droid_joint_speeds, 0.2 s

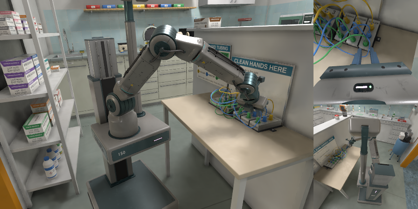R joints -17 39 36 93 22 33 -74, 446 504 810, -11 63 -77, 99 16 -1, 24. Torso joints 320. Base. Camera 884 -295 1193, -79 48 -37, 53 84 -5

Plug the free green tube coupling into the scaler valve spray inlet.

[0.38, -0.42, 0.06, 0.21, 0.22, 0.34, -0.21, 0.78, 0.002, 0.000, 0.000, 0.00]
